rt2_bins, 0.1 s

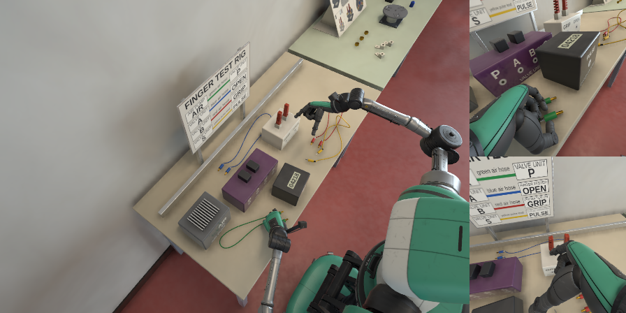R 553 -372 246, 17 60 -78, 90 -42 -13, 72, tips 15 -12 123, 16 105 124, 6 44 74, -10 40 67, -22 39 60. L 433 -43 11, -18 -35 -92, -88 47 -1, 11, tips 18 -28 107, 18 -65 108, 6 -43 74, -10 -40 66, -22 -39 60. Base. Camera 305 371 1185, 35 -40 -85, -80 -60 -5

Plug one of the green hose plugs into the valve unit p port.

0 128 128 128 128 128 128 64 128 128 128 128 128 128 128 128 128 128 128 128 128 128 128 128 128 126 129 128 127 225 128 128 128 128 128 128 128 128 128 128 128 128 128 128 128 128 128 128
